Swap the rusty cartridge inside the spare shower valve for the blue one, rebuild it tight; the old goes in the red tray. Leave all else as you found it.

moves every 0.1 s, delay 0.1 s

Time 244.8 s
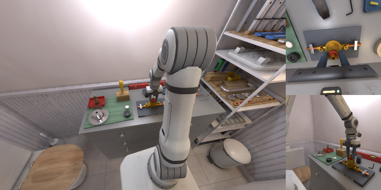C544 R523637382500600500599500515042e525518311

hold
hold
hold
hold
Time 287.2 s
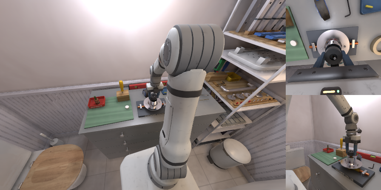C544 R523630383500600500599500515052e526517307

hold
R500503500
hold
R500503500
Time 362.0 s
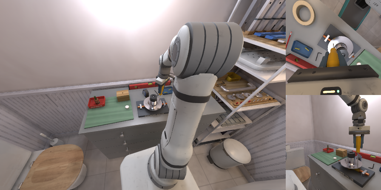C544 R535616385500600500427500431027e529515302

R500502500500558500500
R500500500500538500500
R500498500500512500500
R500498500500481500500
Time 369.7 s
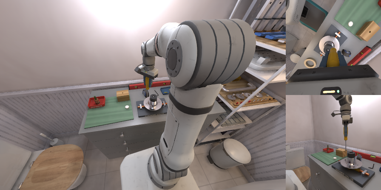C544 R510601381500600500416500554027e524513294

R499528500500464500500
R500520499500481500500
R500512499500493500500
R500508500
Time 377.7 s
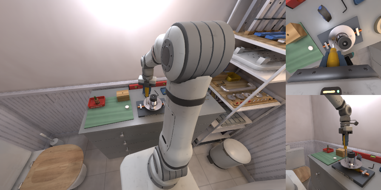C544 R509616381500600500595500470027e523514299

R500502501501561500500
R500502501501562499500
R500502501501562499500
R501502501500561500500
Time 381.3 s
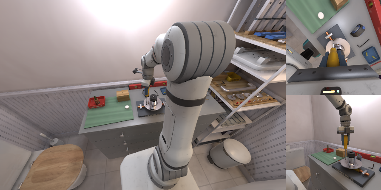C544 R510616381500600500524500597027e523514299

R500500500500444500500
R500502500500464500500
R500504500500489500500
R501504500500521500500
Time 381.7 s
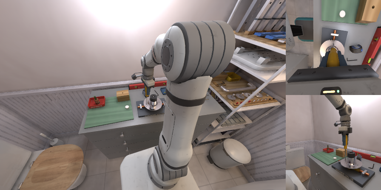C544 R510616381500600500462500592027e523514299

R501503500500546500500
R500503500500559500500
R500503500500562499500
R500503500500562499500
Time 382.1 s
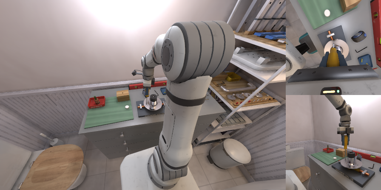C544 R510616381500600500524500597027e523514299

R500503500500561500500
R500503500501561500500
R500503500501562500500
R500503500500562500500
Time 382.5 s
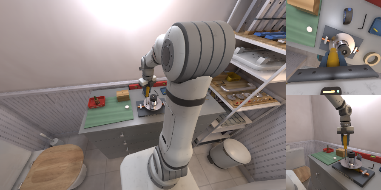C544 R510616381500600500589500545027e523514299

R500503501500562500500
R500503501500561500500
R500503500500561499500
R500503500500562499500
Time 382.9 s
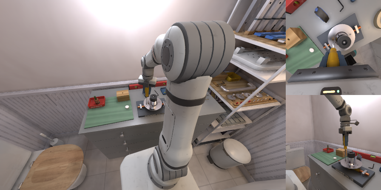C544 R509616381500600500592500461027e523514299

R500503501500562500500
R500503501500562500500
R500503501500562500500
R500503500501561499500
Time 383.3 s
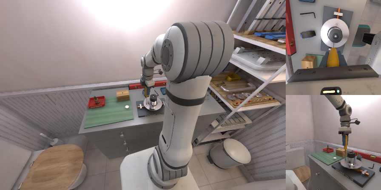C544 R509616381500600500529500404027e523515300

R500503500501561499500
R501503500500562500500
R501503501500562500500
R501503501500562500500
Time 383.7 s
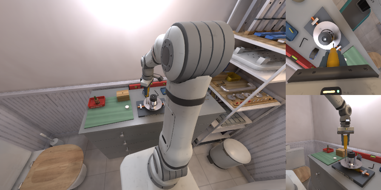C544 R509616381499600500445500416027e523514299

R500503500500557499500
R500503500500537499500
R500503500500515500500
R501503500500504500500
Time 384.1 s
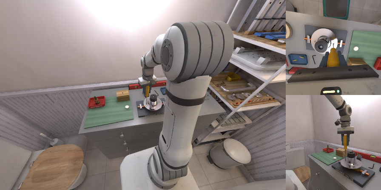C544 R509616381500600500406500466027e523515300

hold
hold
R500500500
R500498500500497499500
R500498500500476500500
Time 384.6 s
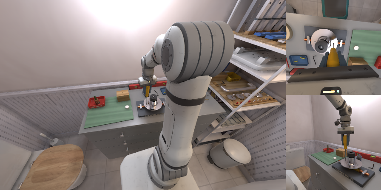C544 R510616381500600500406500467027e523514299

R500498500500454500500
R500499500500442500500
R500500500500440500500
R500500499500440500500
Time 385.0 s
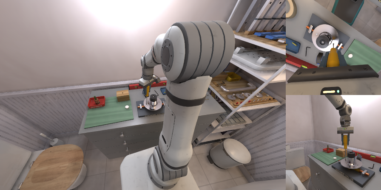C544 R509616381500600500437500423027e523514299

R500500499500440500500
R500499500500440500500
R500499500499440500500
R500500500499439500500
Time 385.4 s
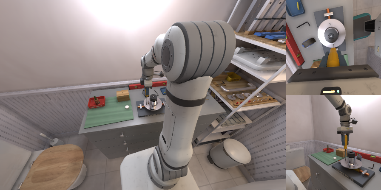C544 R509616381500600500518500402027e523514299

R500500499500439500500
R501500499500440500500
R501499500500440500500
R500500500499440500500
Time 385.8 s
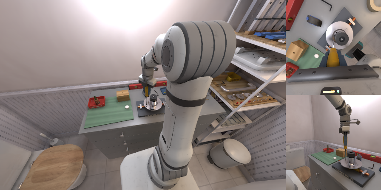C544 R510616381500600500587500450027e523514299

R500500500499440500500
R500500500500439500500
R501499500500439500500
R501499500500440500500
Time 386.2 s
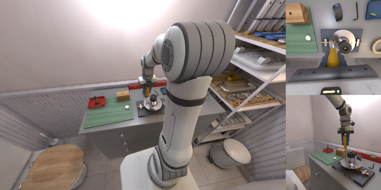C544 R510616381500600500594500534027e523514299

R500500500500440500500
R500500500500439500500
R500500500500439500500
R500499501500440500500
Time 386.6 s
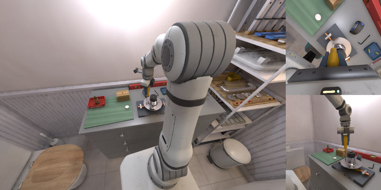C544 R510616381500600500535500594027e523514299

R500500501500444500500
R500502500500464500500
R500504500500490500500
R500504500500521500500
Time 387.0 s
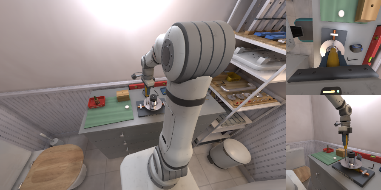C544 R510616381500600500463500593027e523514299

R500504500500546500500
R500503500500558500500
R500503500500561500500
R500503500500562500500
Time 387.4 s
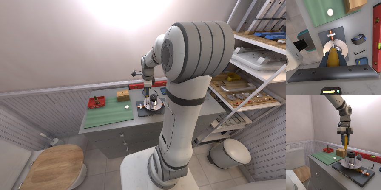C544 R510616381500600500513500599027e523515300

R500503500500562500500
R500503500501561500500
R500503500500561500500
R500503500500561500500
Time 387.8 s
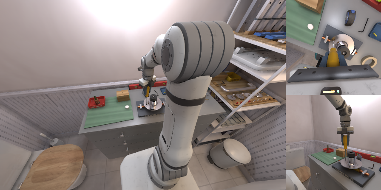C544 R510616381500600500584500554027e523514299

R500503500500562500500
R500503500500562499500
R500503500500561499500
R500503501500561500500
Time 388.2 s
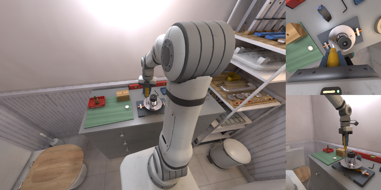C544 R510616381500600500595500470027e523514299

R500503500500562500500
R500503501500562499500
R500503501500561499500
R500503500501561500500
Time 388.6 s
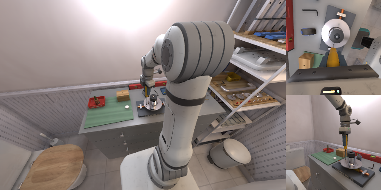C544 R509616381500600500539500408027e523515300

R501503500501561500500
R500503500500562499500
R500503501500562499500
R500503501500561500500
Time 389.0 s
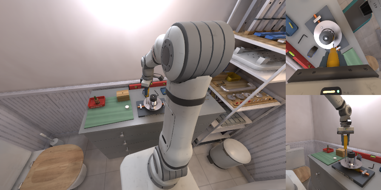C544 R509616381500600500455500411027e523515300

R501503500501557500500
R501503500500538500500
hold
hold
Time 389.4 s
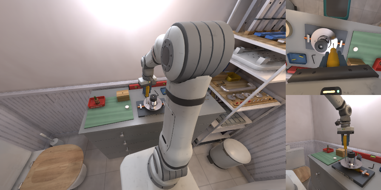C544 R509616381500600500407500464027e523514300

R500503500
hold
R500500500
R500498500500497499500
R500498500500477500500
R500498500500454500500
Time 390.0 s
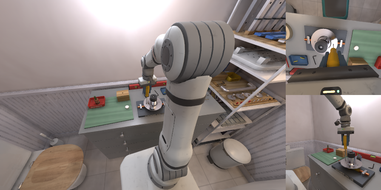C544 R509616381500600500406500465027e523514299

R500499500500442500500
R499500500500440500500
R500500499500440500500
R501500499500440500500
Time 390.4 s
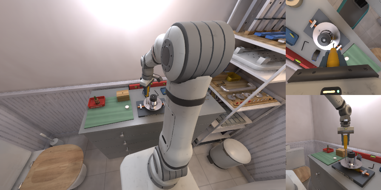C544 R509616381500600500454500411027e523514299

R500499499499439500500
R500499500499439500500
R500500500500440500500
R501500500500440500500
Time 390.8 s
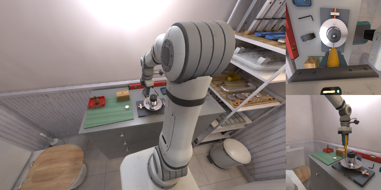C544 R509616381500600500539500408027e523514299

R501500499500440500500
R500500500499440500500
R500500500499439500500
R500499500500439500500
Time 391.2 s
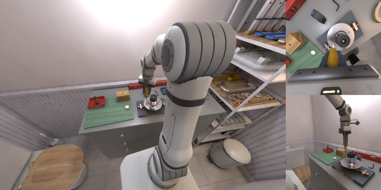C544 R510616381500600500595500470027e523514299

R501499500500440500500
R501499500500440500500
R500500501500439500500
R500500500500439500500
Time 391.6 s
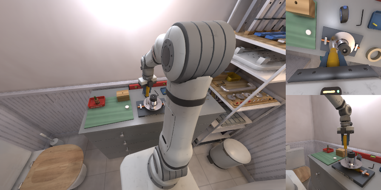C544 R510616381500600500585500553027e523514299

R500500500500440500500
R500500500500440500500
R500500501500440500500
R500500501500443500500
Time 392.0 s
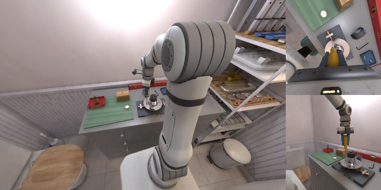C544 R510616381500600500514500599027e523514299

R500502500500464500500
R500504500500490500500
R500504500500522500500
R501503500501546500500
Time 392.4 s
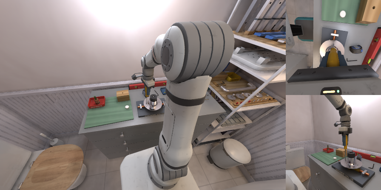C544 R510616381500600500463500593027e523515300

R501503500501558500500
R500503500500561500500
R500503500500562499500
R500503500500562499500
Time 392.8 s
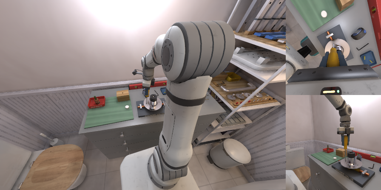C544 R510616381499600500534500594027e523514300

R500503500501561500500
R500503500500561500500
R500503500500562500500
R500503500500562500500
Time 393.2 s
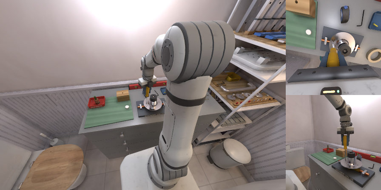C544 R510616381500600500594500535027e523514299

R500503500500562500500
R500503500500561500500
R500503500500561499500
R500503500500562499500
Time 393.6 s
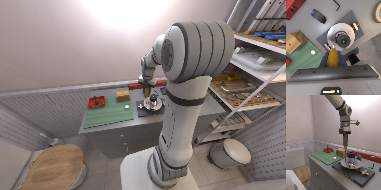C544 R509616381500600500587500451027e523514299

R500503500500562500500
R500503500500562500500
R500503500500561500500
R500503501500561499500
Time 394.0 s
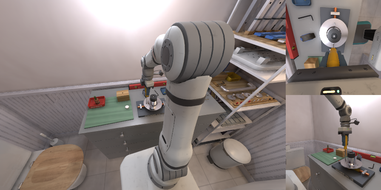C544 R509616381500600500518500402027e523515299

R500503501500562500500
R500503501500562500500
R500503500501562500500
R500502500501558499500
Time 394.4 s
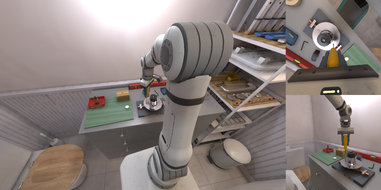C544 R509616381500600500437499423027e523515300

R500500500500537500500
R500498501500511500500
R500498500500481500500
R500498500501458500500
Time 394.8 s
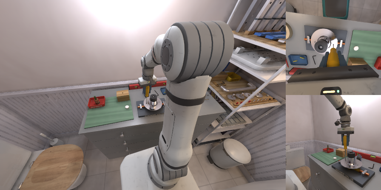C544 R509616381500600500406500465027e523515299

R500499500500447500500
R500499500500445500500
R500500499499445500500
R500500499500445500500
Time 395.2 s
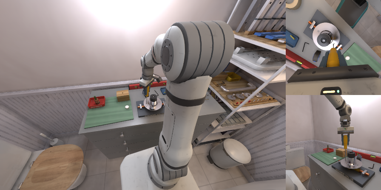C544 R509616381500600500450500414027e523514299

R500500499500444500500
R500500499500444500500
R501499500499444500500
R501499500499444500500
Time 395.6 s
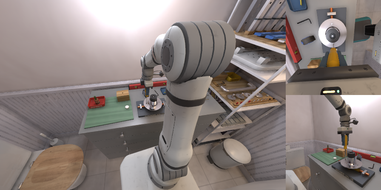C544 R509616381500600500527500404027e523514299

R500500500500444500500
R500500499500445500500
R500500500500445500500
R501500501500444500500
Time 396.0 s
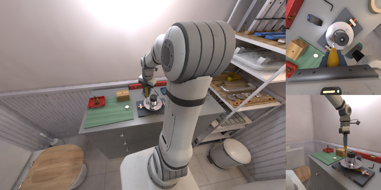C544 R509616381500600500588500452027e523514299

R501500500500444500500
R501500500500448500500
R500502500500467500500
R500504500500487499500
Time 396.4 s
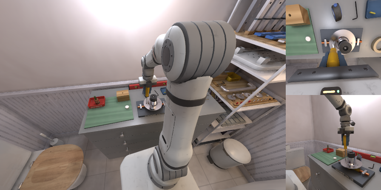C544 R510616381500600500596500528027e523514299

hold
hold
hold
R501503499500512500500
